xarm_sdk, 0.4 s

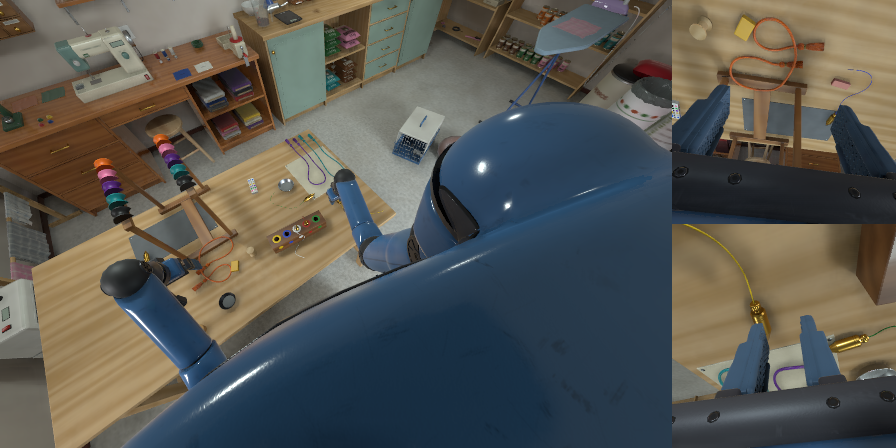R 555 -378 85, 29 -3 -96, 11 99 0, 31. L 496 230 284, 35 0 -94, 0 100 0, 94. Camera 82 -38 937, 38 -28 -88, -59 -81 0
right.set_servo_cartesian([555.3, -377.6, 84.8, 180.0, 17.2, 173.9])
right.set_gripper_position(282)
left.set_servo_cartesian([496.0, 230.1, 283.7, -180.0, 20.2, 179.8])
left.set_gripper_position(850)

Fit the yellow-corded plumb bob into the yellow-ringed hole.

right.set_servo_cartesian([558.6, -411.8, 78.8, 180.1, 20.0, 173.8])
